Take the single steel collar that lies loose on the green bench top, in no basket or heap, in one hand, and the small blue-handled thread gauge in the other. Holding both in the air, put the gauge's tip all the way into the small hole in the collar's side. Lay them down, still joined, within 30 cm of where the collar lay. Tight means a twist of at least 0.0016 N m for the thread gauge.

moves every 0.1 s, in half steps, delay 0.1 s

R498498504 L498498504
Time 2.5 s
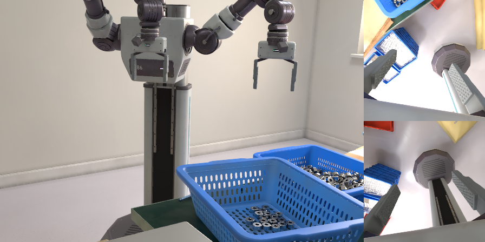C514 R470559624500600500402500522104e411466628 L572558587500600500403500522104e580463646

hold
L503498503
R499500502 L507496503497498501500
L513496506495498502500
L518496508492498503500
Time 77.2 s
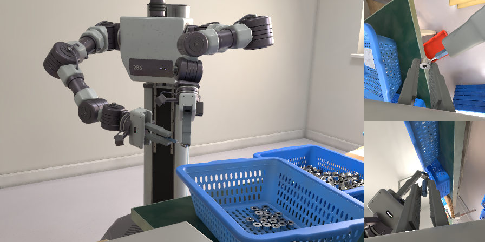C514 R495589540582514445495599516016e397541611 L504594533500588452497548588019e556514591

hold
hold
R498498504500500500492
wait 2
R499496502
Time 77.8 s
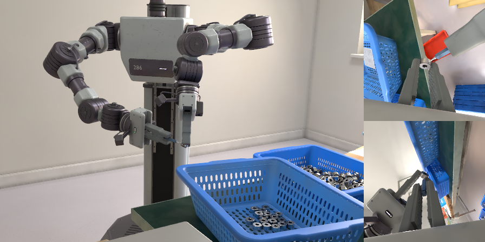C514 R495589540582514445494599516010e397541611 L504594533500588452497548588019e556514591

R499496502522504484500
R499496502560510458500
R498498504591516437500
R498498504603518429500
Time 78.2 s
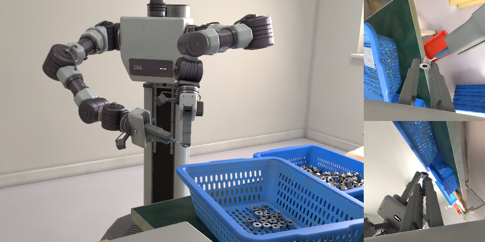C514 R496589540582514445512590541008e396543611 L504594533500588452497548588019e556514591

R499498502606518427500e486542518
R499498502606518427500
R499498502606518428500
R498498504606518428500
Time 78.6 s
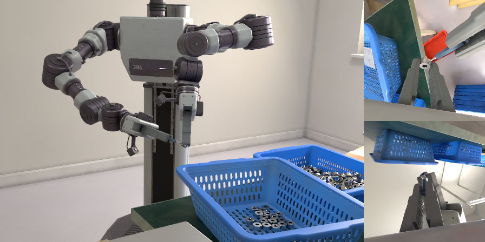C514 R496589540582514445551525582008e392551615 L504594533500588452497548588019e556514591

R498496504606518427500
R499496502604518428500
R499496502604518428500
R499498502604518428500e508538517
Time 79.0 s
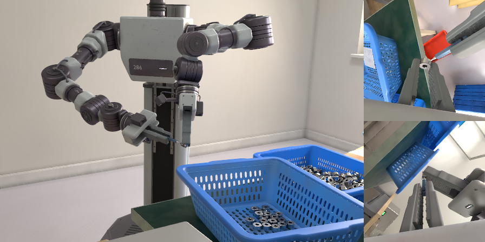C514 R496589540582514445551440561008e390561619 L504594533500588452497548588019e556514591

R499498502604518428500
R499498502605518430500
R499496502606518428500
R499496502604518428500
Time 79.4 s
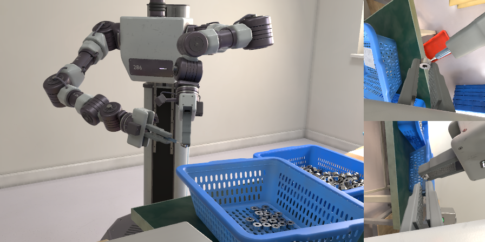C514 R496589540582514445513401494008e391569623 L504594533500588452497548588019e556514591

R499498502606518428500
R499498502606518428500
R499498502606518428500
R499498502606518428500
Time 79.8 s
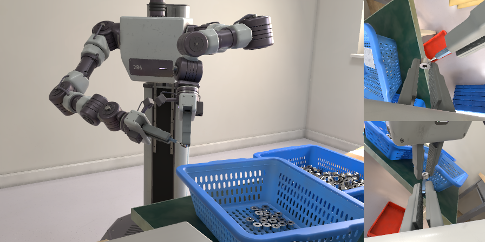C514 R496589540582514445465436431008e395577628 L504594533500588452497548588019e556514591

R499496502606518428500
R499496502604518428500e533526514
R499498502606518427500
R499498502606518428500
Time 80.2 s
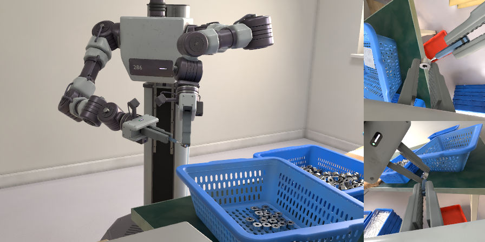C514 R496589540582514445443519420008e402584632 L504594533500588452497548588019e556514591

R499498502606518428500
R499496502606518428500
R499496502604518428500
R499496502604518428500
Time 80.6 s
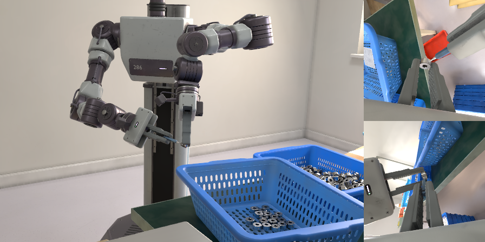C514 R496589540582514445464588469008e410589635 L504594533500588452497548588019e556514591

R499498502582514442500
R499498502544508469500
R499498502513502490500
hold
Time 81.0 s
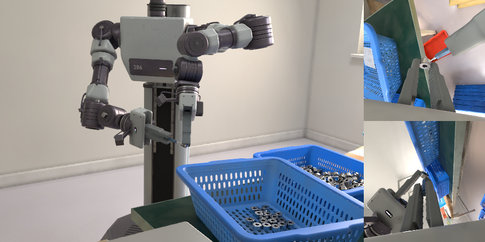C514 R496589540582514445494599516008e418592637 L504594533500588452497548588019e556514591

R498496504
hold
hold
R499496502500500500508
hold
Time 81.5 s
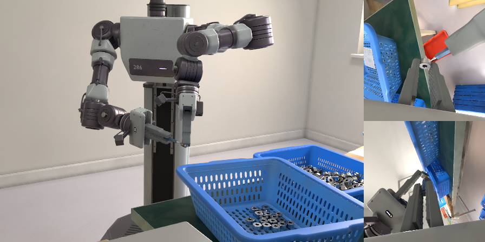C514 R496589540582514445494599516008e418592637 L504594533500588452497548588019e556514591

hold
hold
R498498504494498504500
R498498504459494528500
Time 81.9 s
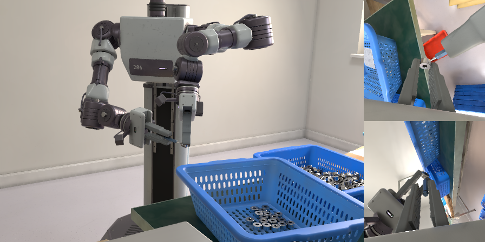C514 R496589540582514445494599516016e418591637 L504594533500588452497548588019e556514591

R498498504420488552500
R499498502399484567500
R499498502394482572500e448476479
R498498504394482572500
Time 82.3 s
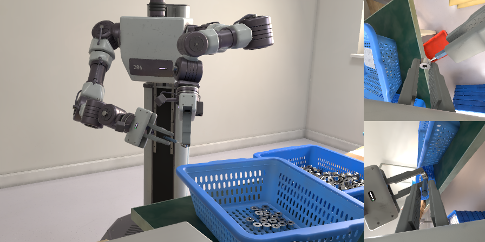C514 R496589540582514445461584463016e412590636 L504594533500588452497548588019e556514591

R497498503394482572500
R498496504395482570500
R498498504394482572500
R498498504394482572500
